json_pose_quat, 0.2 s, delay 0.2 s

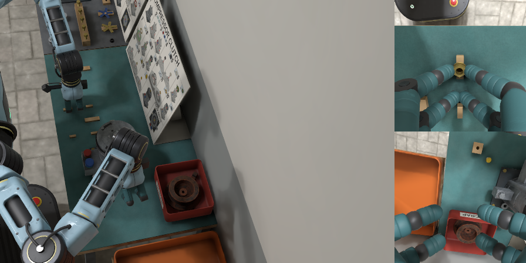R 369 -315 237, 0 0 -100, -9 100 0, 32, tips 19 -24 109, 19 24 109, -19 24 110, -19 -24 109. L 326 141 20, 0 0 -100, 10 99 0, 9, tips 19 12 130, 19 -14 131, -19 -7 130, -19 5 130. Base. Camera 135 -960 1553, 30 48 -82, 93 -35 13
{"right": {"position": [0.369, -0.315, 0.237], "rotation": [0.001, 0.043, -0.999, -0.001], "gripper": 0.032, "thumb": [0.019, -0.024, 0.109], "index": [0.019, 0.024, 0.109], "middle": [-0.019, 0.024, 0.110], "ring": [-0.019, -0.024, 0.109]}, "left": {"position": [0.326, 0.141, 0.020], "rotation": [0.000, -0.050, -0.999, -0.001], "gripper": 0.009, "thumb": [0.019, 0.012, 0.130], "index": [0.019, -0.014, 0.131], "middle": [-0.019, -0.007, 0.130], "ring": [-0.019, 0.005, 0.130]}, "base": [0.000, 0.000, 0.000]}

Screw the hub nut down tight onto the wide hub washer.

{"right": {"gripper": 0.033, "thumb": [0.019, -0.025, 0.109], "ring": [-0.019, -0.024, 0.108]}, "left": {"position": [0.336, 0.113, 0.077], "gripper": 0.000, "thumb": [0.019, 0.004, 0.126], "index": [0.019, -0.001, 0.126], "middle": [-0.019, 0.005, 0.124], "ring": [-0.019, -0.006, 0.124]}}
